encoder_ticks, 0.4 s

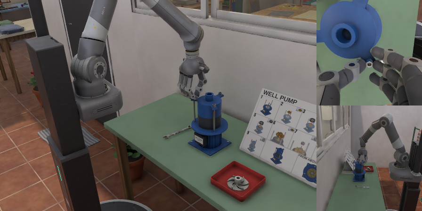R joints -25 26 -55 121 15 55 118, 470 -172 265, 0 0 -100, -100 3 0, 12, tips 0 -19 176, 30 12 176, 0 17 179, -30 12 177. Torso joints 840. Camera -330 -1245 891, 44 78 -45, 85 -53 -8
1768,2349,1419,3422,2222,2676,3391,12,0,-19,176,30,12,176,0,17,179,-30,12,177,840

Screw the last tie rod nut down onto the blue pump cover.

1871,2294,1549,3418,2128,2652,2968,19,0,-21,176,30,18,177,0,21,178,-30,18,178,840
